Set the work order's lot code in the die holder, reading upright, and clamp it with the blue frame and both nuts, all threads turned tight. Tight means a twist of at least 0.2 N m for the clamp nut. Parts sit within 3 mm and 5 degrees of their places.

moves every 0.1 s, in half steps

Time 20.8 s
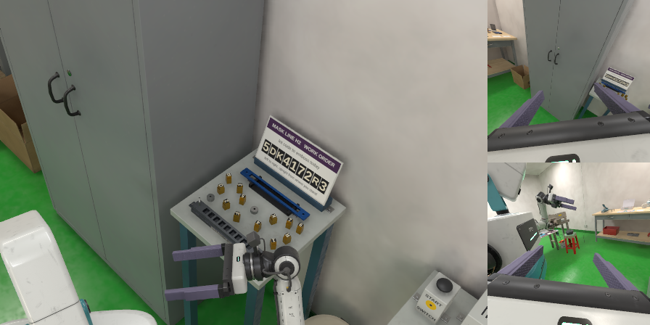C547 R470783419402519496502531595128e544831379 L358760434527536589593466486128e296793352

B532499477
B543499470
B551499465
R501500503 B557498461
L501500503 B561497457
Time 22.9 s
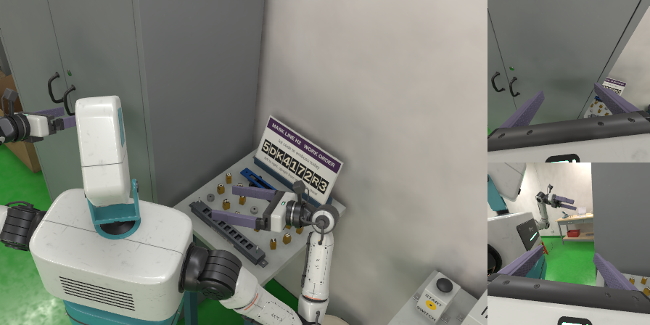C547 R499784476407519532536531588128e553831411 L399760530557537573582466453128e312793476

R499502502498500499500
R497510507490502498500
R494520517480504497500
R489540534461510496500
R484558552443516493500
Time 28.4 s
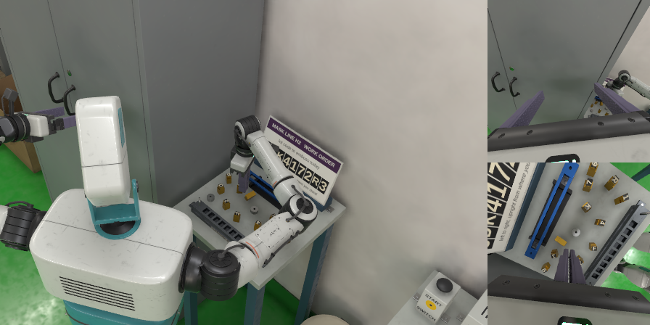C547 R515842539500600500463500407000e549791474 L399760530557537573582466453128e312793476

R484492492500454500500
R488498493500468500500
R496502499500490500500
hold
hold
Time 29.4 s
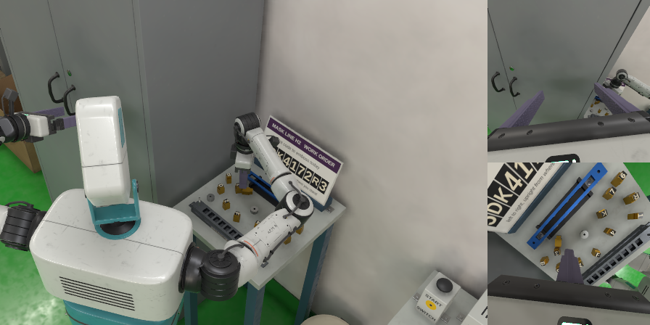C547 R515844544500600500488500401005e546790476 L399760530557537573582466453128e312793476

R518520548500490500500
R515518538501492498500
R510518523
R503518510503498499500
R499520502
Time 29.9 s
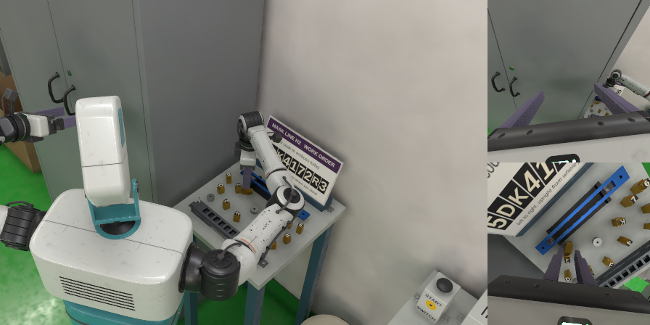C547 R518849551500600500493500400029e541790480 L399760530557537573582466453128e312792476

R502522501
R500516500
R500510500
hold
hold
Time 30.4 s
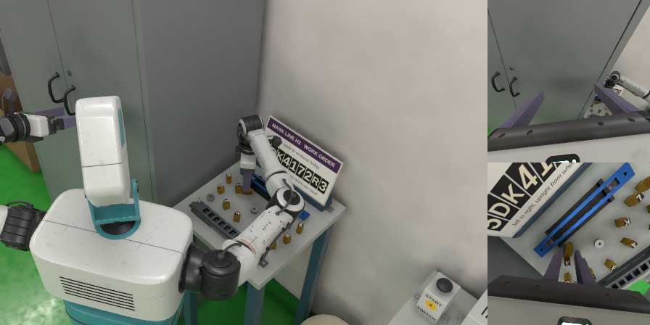C547 R518852551500600500493500400029e541792480 L399760530557537573582466453128e312793476

hold
R500506500
R500514500
R501524498
R500530500
R500526500499498502500
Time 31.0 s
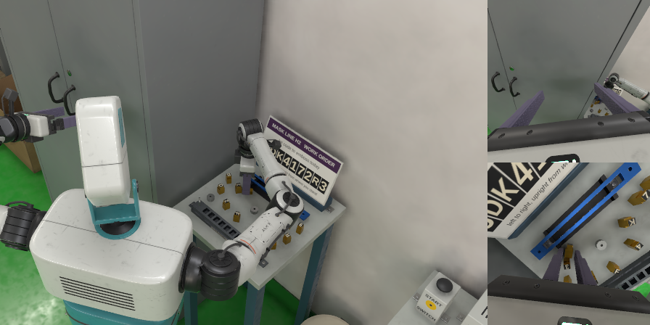C547 R518856551500600500493500400029e541793479 L399760530557537573582466453128e312793476

R501524498
R501524498497500501472
R501526498
hold
hold
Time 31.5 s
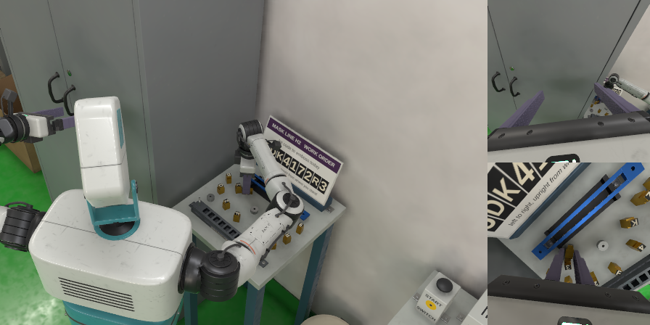C547 R518856552500600502493502400024e541794479 L399760530557536573582466453128e312793476

hold
hold
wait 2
R499512491
R499498491
R501472492
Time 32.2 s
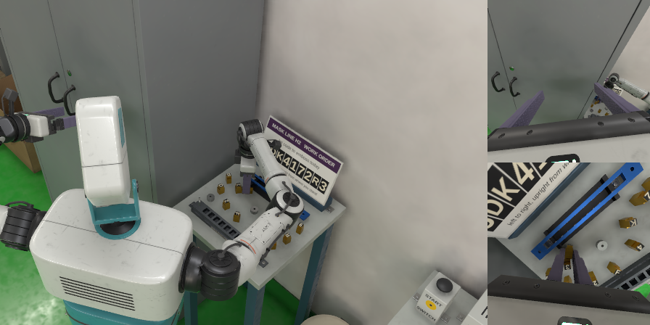C547 R518856551500600500494500400019e541794479 L399760531557537573582466453128e312793476

R500444496
R498438495500506500500
R498454489501514498500
R497476475500530500500
R494496466500544500500
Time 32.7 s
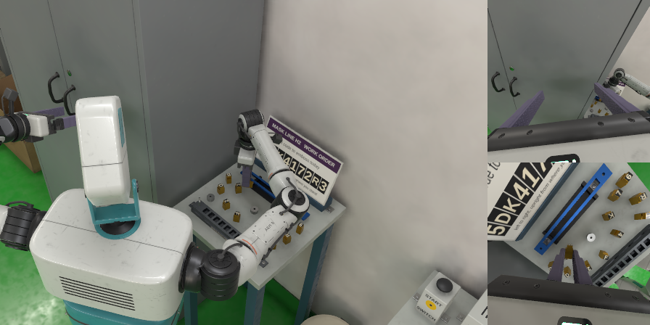C547 R518844548500600500481500402019e544789478 L399760530557537573582466453128e312792476

R493514467500540500500
R494524476499528502500
R497532486497514501500
R500536496
R500538500500500500500
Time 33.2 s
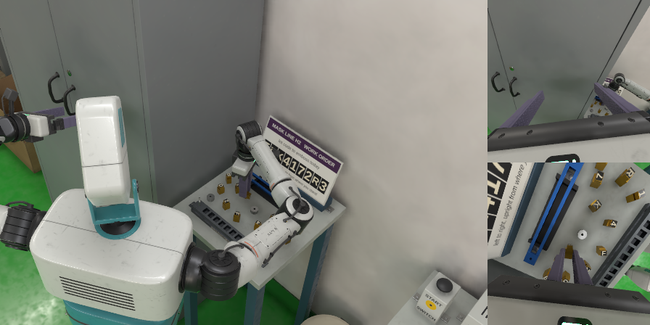C547 R516852543500600500460500408019e547794475 L399760530557537573582466453128e312793476

R499538502
R500534500
R500526500
R501518498
R501520498
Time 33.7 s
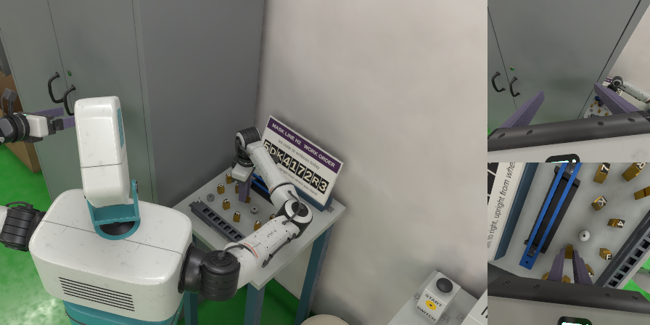C547 R516857543500600501460501408019e546797474 L399760530557537573582466453128e312793476

hold
hold
R501520498498500499510
hold
hold
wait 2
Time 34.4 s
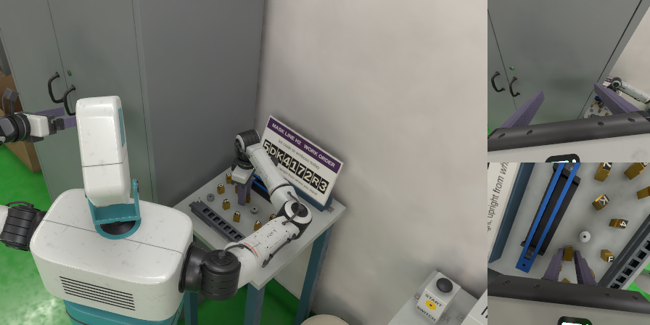C547 R517860542500600499460500408029e546798474 L400760531557537573582466453128e312793476

hold
R500488500
R499474502
R499458502501500503500
R500446500502500505500
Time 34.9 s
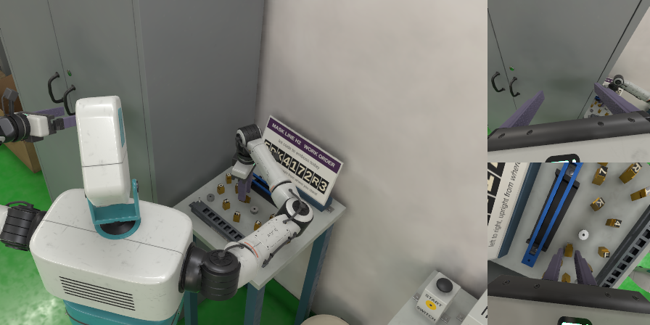C547 R516854543499600500460500408029e547796474 L399760530557537573582466453128e312792476

R500458500506500517500
R497486501513500533500
R498506499521500551500
R498504499527500568500
R503494499527502568500
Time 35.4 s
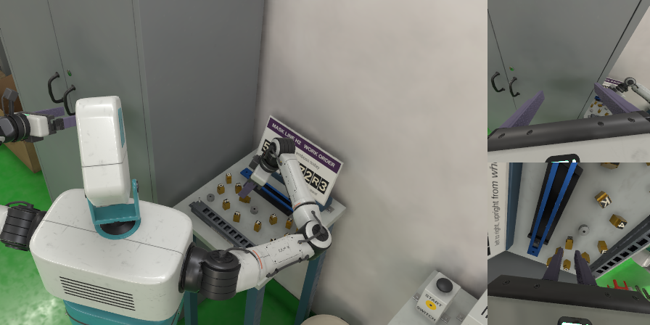C547 R516849543463591516460499408029e558801460 L399760530557537573582466453128e312793476

R507486498525502559500
R507490498518500541500
R505500498510500523500
R503512499
R500522500501500503500
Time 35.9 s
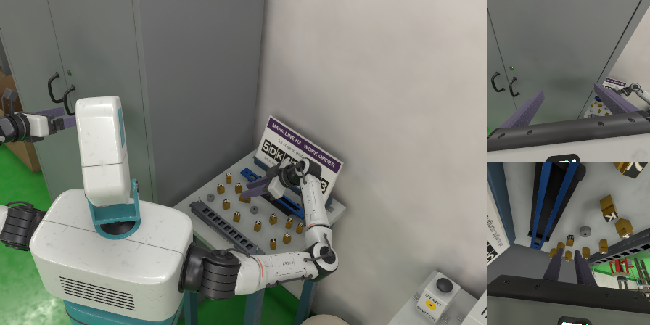C547 R518849542436571529459500409029e562808448 L399760530557537573582466453128e312793476

R498524499
R500516500
R500508500
hold
hold
hold
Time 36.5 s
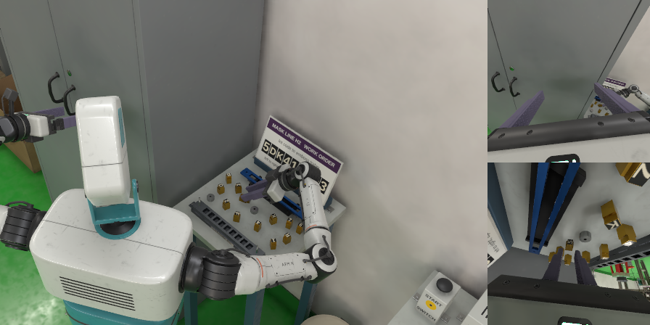C547 R517852542435571529459500409029e562809448 L399760530557537573582466453128e312793476

R500506500
R500510500
R500518500500498500500
R502524501
R503520499500498500500
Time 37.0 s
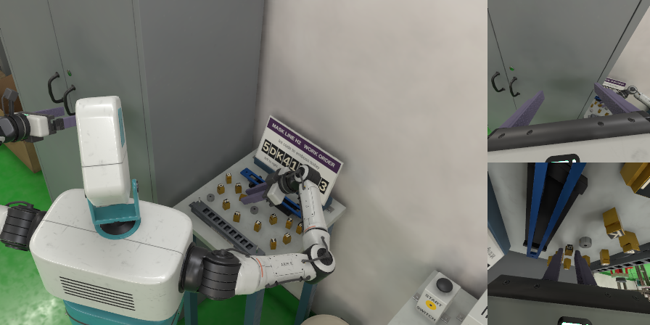C547 R517856542435571528460500408029e561811448 L399760530557537573582466453128e312793476

R500512500
R500506500
hold
hold
R500500500500500500471
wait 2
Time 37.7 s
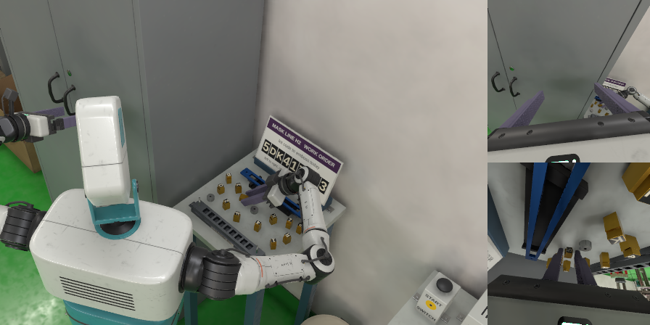C547 R518858542435571528461500408029e560811448 L399760530557537573582466453128e312793476

hold
hold
hold
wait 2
R500488500
R500474500
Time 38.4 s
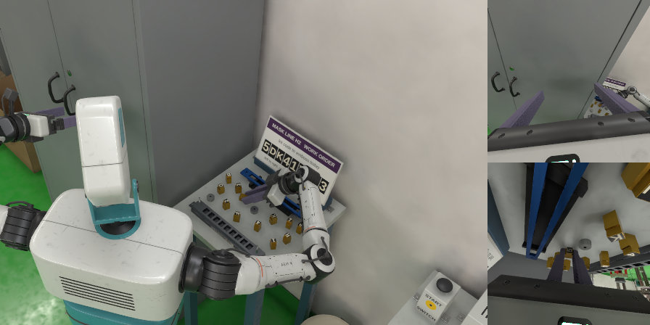C547 R518856542435571528461500408019e561811448 L399760530557537573582466453128e312793476

R501452503
R500438500
R500442500503496497500
R500456500512492492500
R501476503526486482500
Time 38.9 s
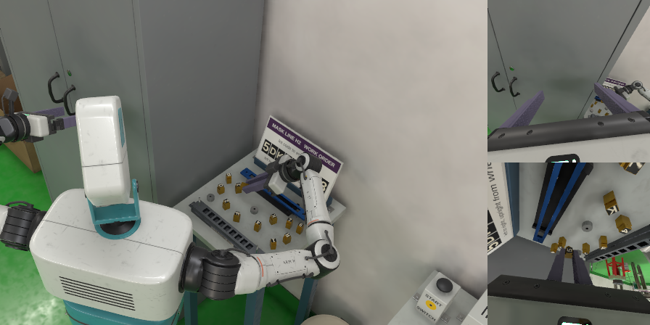C547 R518842542438572530465508407019e563806449 L399760530557537573582466453128e312793476

R505492504537478469500
R506500502546468458500
R507502503552462449500
R507500505551460445500
R507498505548458441500
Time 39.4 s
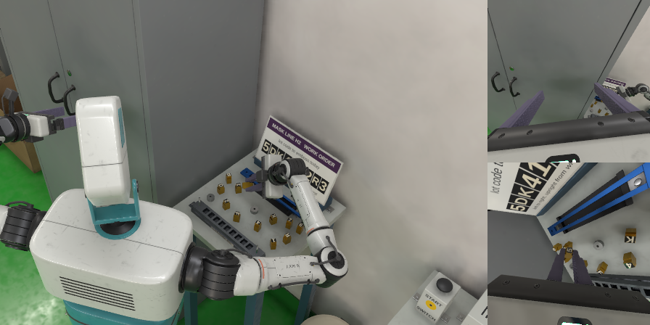C547 R520842543461579547512555417019e567804441 L399760530557537573582466453128e312793476

R507500503543456437500
R510500502538458435500
R510500502532458433500
R507502503529458430500
R509508504524460428500
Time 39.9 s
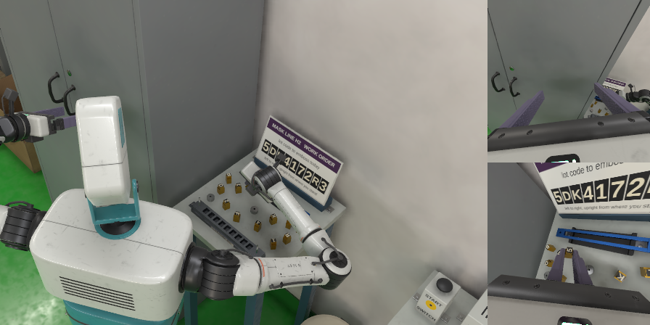C547 R522843544491578562576546454019e568802439 L399760530557537573582466453128e312793476

R510518502517462427500
R508526501512466434500
R506532500509472443500
R504536500504482461500
R502536501502490479500
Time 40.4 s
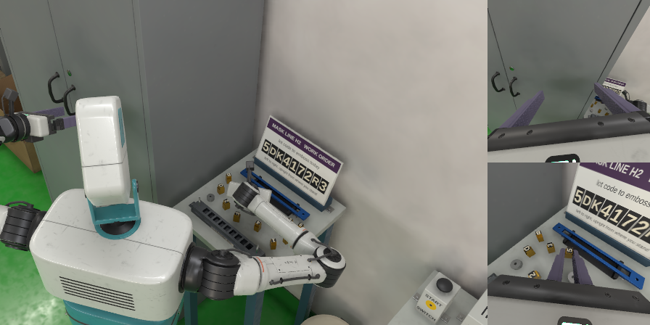C547 R523851544513572569598502480019e566805442 L399760530557537573582466453128e312792476

R502532501501496492500
R501528498
R501518498500500500500
R500510500
hold
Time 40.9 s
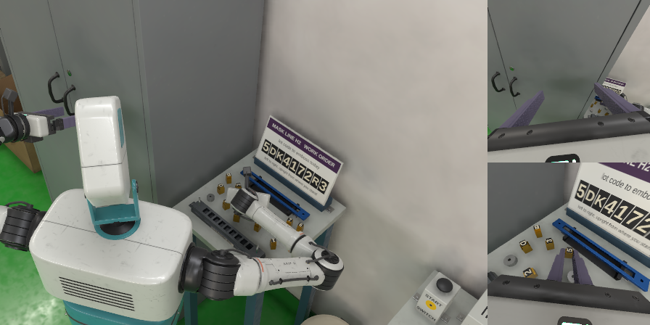C547 R524855544514570570598500481019e565807442 L399760530557537573582466453128e312793476

hold
R501510498497500501511
hold
hold
hold
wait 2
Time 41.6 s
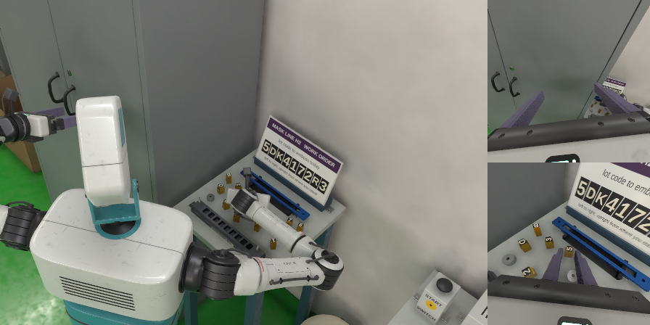C547 R524857544514571569598500481030e565807442 L399760530557537573582466453128e312793476

R500492500
R500480500
R502466501
R499452502499498497500
R499456502495492492500
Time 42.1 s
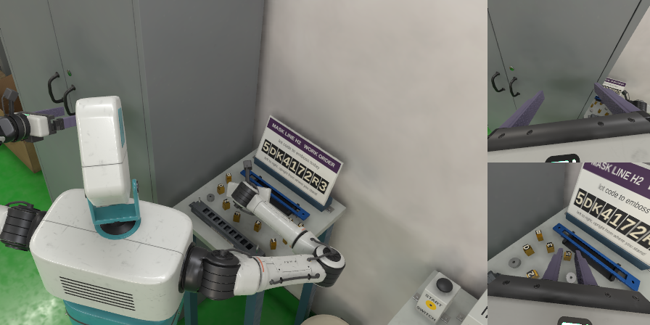C547 R524848544514571569598498482030e566805443 L399760530557537573582466453128e312793476

R501476503489480483500
R501494503483466472500
R501502503476452461500
R500502504472440455500e497464531
R500500504470432454500
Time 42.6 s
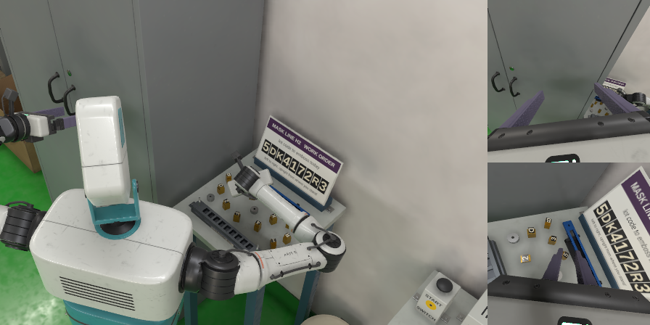C547 R524847545512580559593470521030e566798449 L399760530557537573582466453128e312793476

R501498503472428457500
R499500502471426459500
R499500502472424461500
R499496502471424463500
R500494500472422466500
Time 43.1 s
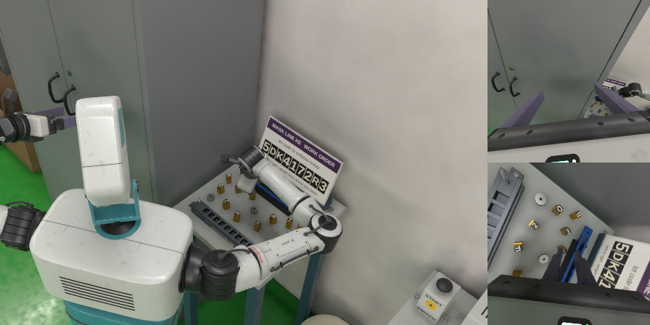C547 R524846546508591540533459585030e563789457 L399760530557537573582466453128e312792476

R500496500473420470500
R503494499473418475500
R501492498474418477500
R500492500476416480500
R498492499476414484500
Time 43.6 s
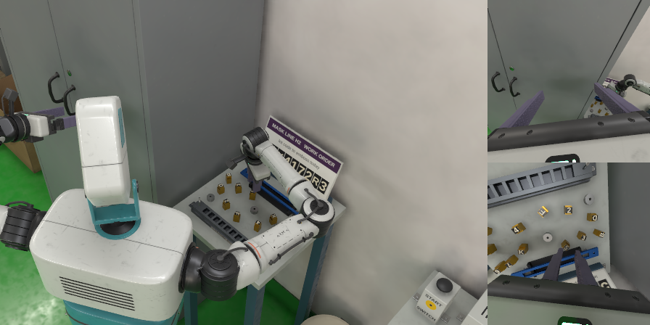C547 R524844545504598521453483587030e559783465 L399760530557537573582466453128e312792476

R501490498476414489500
R501486498478414491500
R499488497479420494500
R498490499482428497500
R500500500485442499500
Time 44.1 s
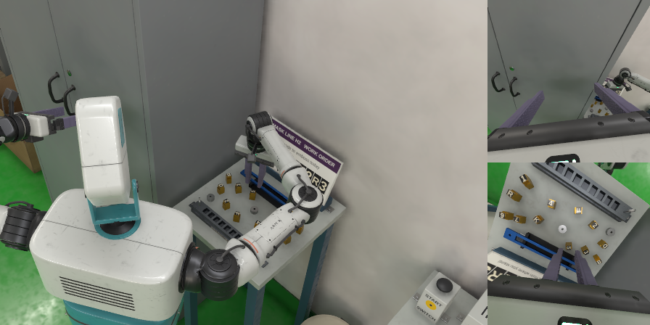C547 R524841545500600502406499533030e551779473 L399760530557537573582466453128e312792476

R501514498491460501500
R501526498496478500500
R502534501
R500530500
R500518500
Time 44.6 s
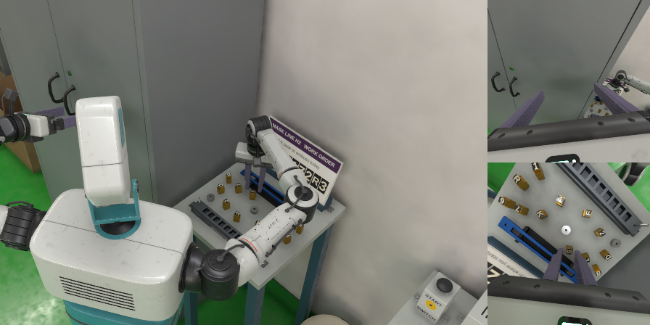C547 R524848545500600499402500520030e549782475 L399760530557537573582466453128e312792476

R500508500
R500504500
hold
hold
R500506500
R500514500500498500500
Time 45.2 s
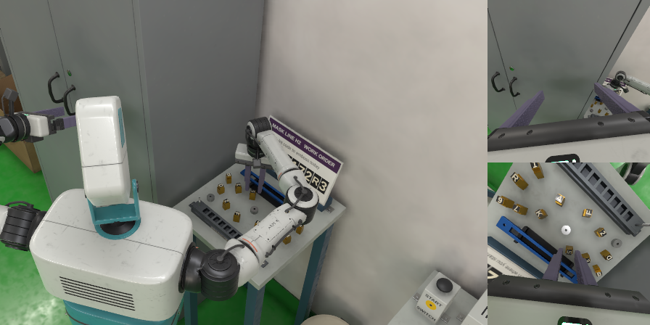C547 R524849545500600499402500520030e549783475 L399760530557537573582466453128e312793476

R499524497
R499530497
R498526499503498499500
R500516500
R500508500
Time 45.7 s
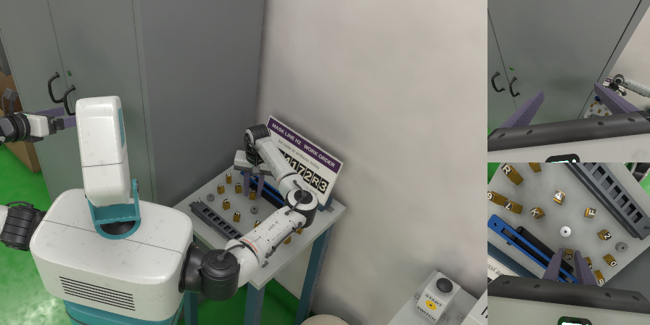C547 R524856544500600500402500518030e550786474 L399760530557537573582466453128e312793476

hold
hold
R500498500500500500470
hold
R500500500
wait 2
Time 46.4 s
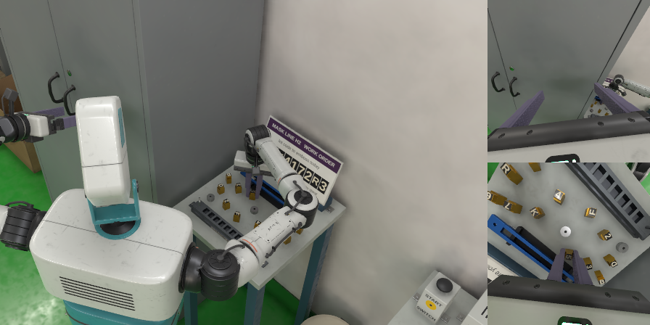C547 R524856544500600500402500518019e550786474 L399760530557537573582466453128e312793476

hold
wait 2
R500486500
R500466500
R500442500
R498432499500502500500
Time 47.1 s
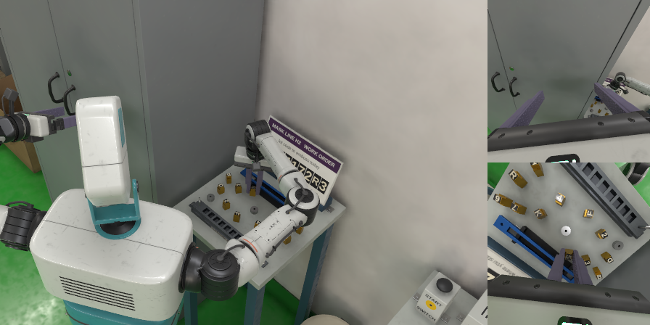C547 R524851544500600500402500518019e550783474 L399760530557537573582466453128e312793476

R493446497500512500500
R486472492500524500500
R472490483499546502500
R459496478499570502500
R449500472498584499500
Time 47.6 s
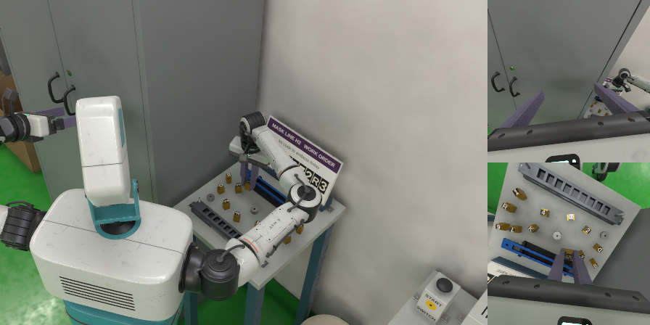C547 R519841542500600500410500544019e551780474 L399760530557537573582466453128e312793476

R442500467498592499500
R442500467500596500500e497498503
R442500467499596502500
R442500467499596502500
R442500467500596500500
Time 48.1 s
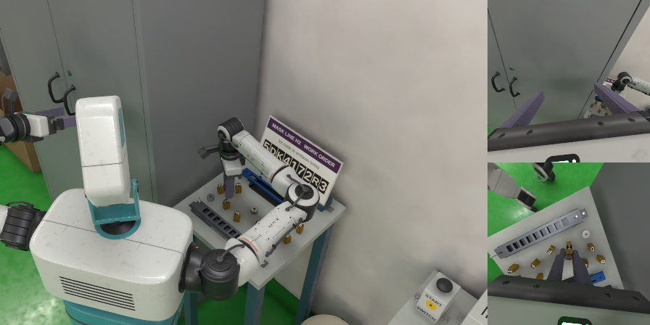C547 R501841532500600500486500599019e549780475 L399760530557537573582466453128e312793476

R444500468500596500500
R446500468500594500500
R451500472499584502500
R459500478499568502500
R475508486500542500500
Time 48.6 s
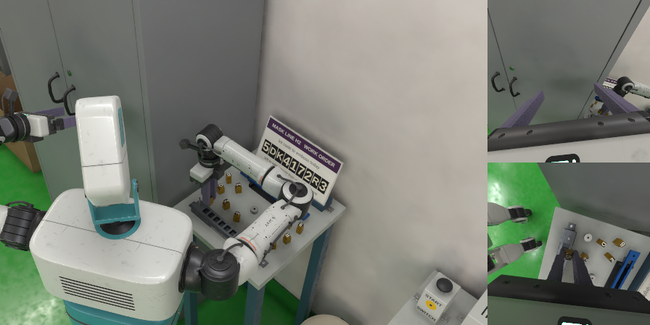C547 R488841525500600500558500582019e545782478 L399760530557537573582466453128e312793476

R488516493500520500500
R496524499
R500528500500502500500
R502522501
R500512500
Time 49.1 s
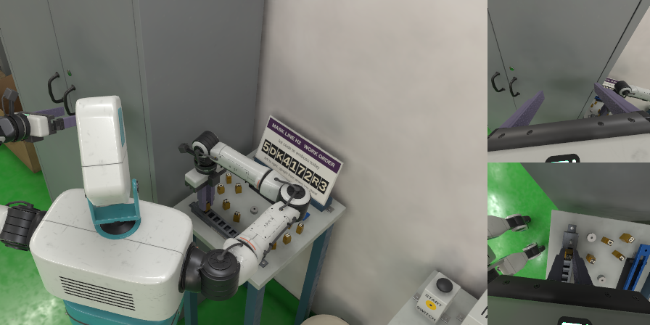C547 R486847524500600500569500572019e545785478 L399760530557537573582466453128e312793476

hold
hold
R500500500
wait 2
R500504500
R499508502
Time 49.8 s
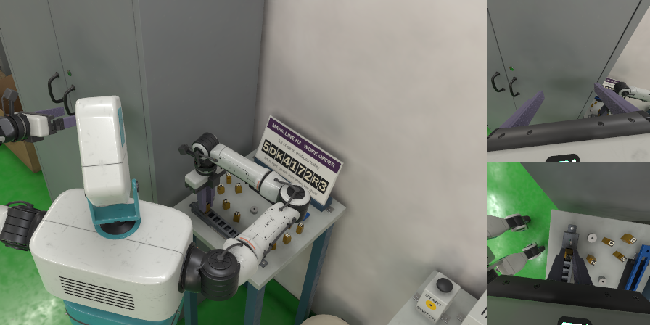C547 R486848524500600500569500572019e545785478 L399760530557537573582466453128e312793476

R499514502
R500516500
R500514500
R500510500
R500506500
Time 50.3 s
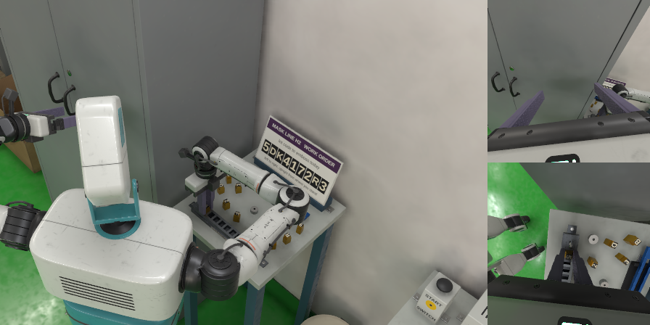C547 R486852524500600500569500572019e545787478 L399760530557537573582466453128e312793476

hold
hold
R500500500500500500511
hold
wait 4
R500498500
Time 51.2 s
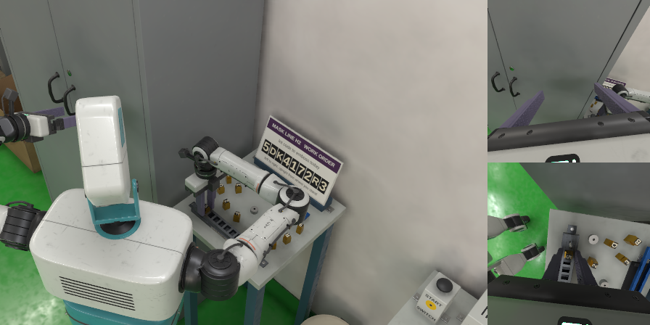C547 R486852524500600500569500572030e545787478 L399760530557537573582466453128e312793476

R500486500
R500468500
R502454501
R503450508500502500500
R510468525500506500500
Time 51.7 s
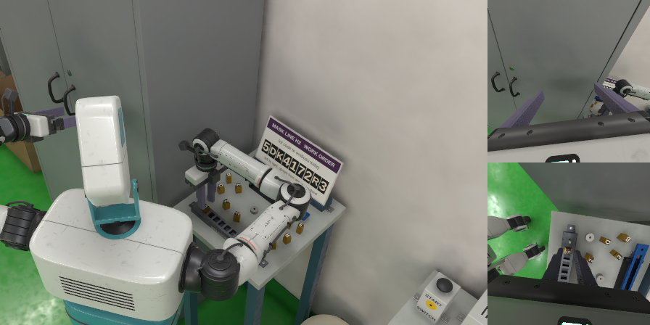C547 R486845524500600500569500572030e545783478 L399760530557537573582466453128e312793476

R520488548500512500500
R530498574500520500500
R536500591500524500500
R533500586500522500500
R529502569503518499500
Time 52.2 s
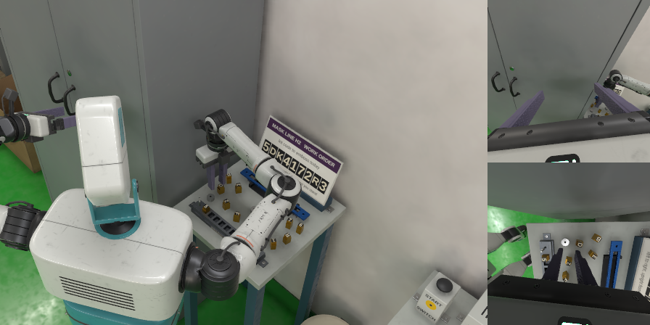C547 R494842544499600498581501559030e537781483 L399760530557537573582466454128e312793476

R518508543503512499500
R509516521503506499500
R503524508
R501526503
R498520499
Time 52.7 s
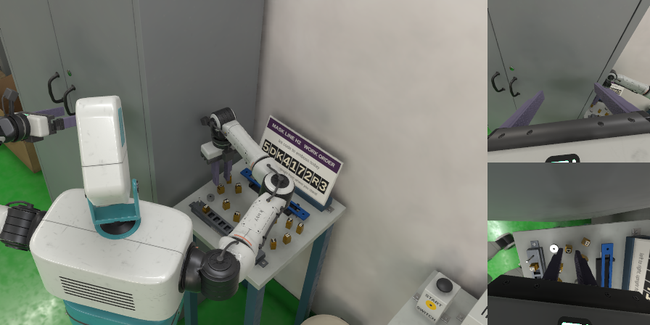C547 R497846550500600500584500554030e534782485 L399760530557537573582466453128e312793476

R501512498
R500506500
R500502500
hold
hold
R500506500
